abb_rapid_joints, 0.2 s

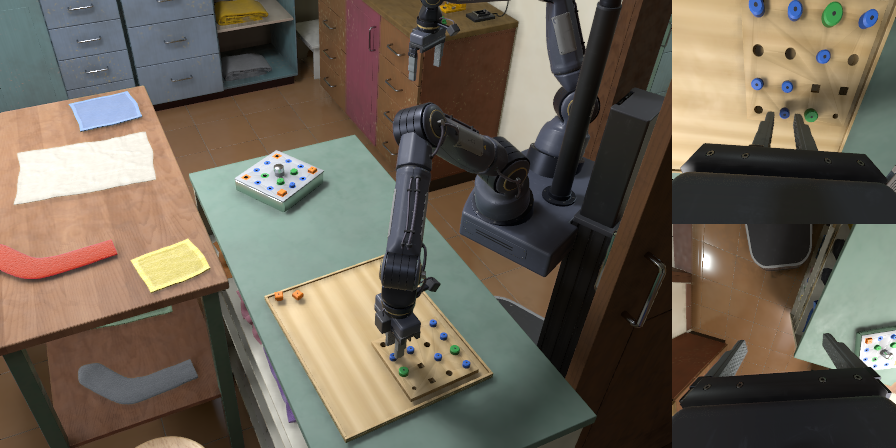R joints -33 32 5 75 -19 86 41, 446 -1 309, 0 0 -100, 0 100 0, 110. L joints 70 35 -46 80 36 58 -53, -9 694 59, 0 0 -100, -93 36 0, 27. Torso joints 562. Base. Camera -535 1451 1157, 52 -57 -64, -74 -67 -1
T_ROB_R: MoveAbsJ [-33.0,32.1,5.3,75.1,-18.5,85.9,41.2], vmax, fine, tool0;
T_ROB_R: g_MoveTo 110.0;
T_ROB_L: MoveAbsJ [70.0,34.9,-45.8,80.3,35.9,57.6,-52.5], vmax, fine, tool0;
T_ROB_L: g_MoveTo 27.4;
Set_torso [561.8];
Set_base [0.0,0.0,0.0];

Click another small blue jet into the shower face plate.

T_ROB_L: MoveAbsJ [70.5,35.7,-45.2,80.2,36.4,57.0,-52.8], vmax, fine, tool0;
